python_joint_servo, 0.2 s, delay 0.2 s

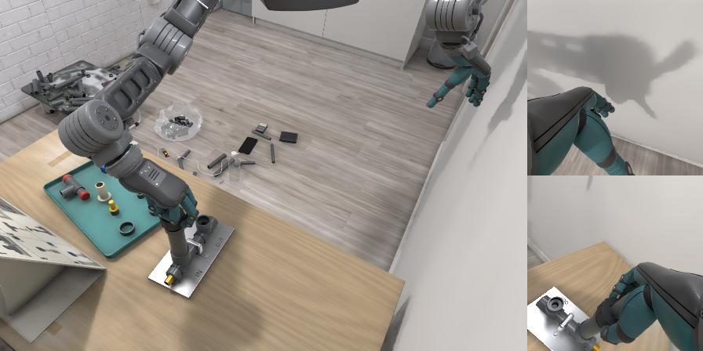R joints 49 42 -8 46 69 -91 -75, 609 -520 198, 0 0 -100, 57 82 0, 42, tips 15 17 125, 24 74 125, 6 74 126, -10 40 66. L joints 114 16 -119 85 98 -100 145, 557 128 317, -3 -6 -100, -8 -100 6, 96, tips 15 12 123, 21 -106 124, 4 -106 125, -13 -107 122. Torso joints 385. Base. Camera 1078 -514 766, -66 25 -71, 31 95 5
right.servo_j([0.857, 0.729, -0.136, 0.811, 1.203, -1.582, -1.313])
right.gripper.move(0.042)
right.move_thumb(0.015, 0.017, 0.125)
right.move_index(0.024, 0.074, 0.125)
right.move_middle(0.006, 0.074, 0.126)
right.move_ring(-0.010, 0.040, 0.066)
left.servo_j([1.984, 0.279, -2.073, 1.477, 1.702, -1.754, 2.531])
left.gripper.move(0.096)
left.move_thumb(0.015, 0.012, 0.123)
left.move_index(0.021, -0.106, 0.124)
left.move_middle(0.004, -0.106, 0.125)
left.move_ring(-0.013, -0.107, 0.122)
torso.move(0.385)
base.move(0.000, 0.000, 0.000)

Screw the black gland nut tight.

right.servo_j([0.805, 0.737, -0.112, 0.883, 1.194, -1.546, -1.215])
right.gripper.move(0.025)
right.move_thumb(0.016, 0.036, 0.120)
right.move_index(0.023, 0.065, 0.124)
right.move_middle(0.006, 0.066, 0.123)
right.move_ring(-0.010, 0.040, 0.063)
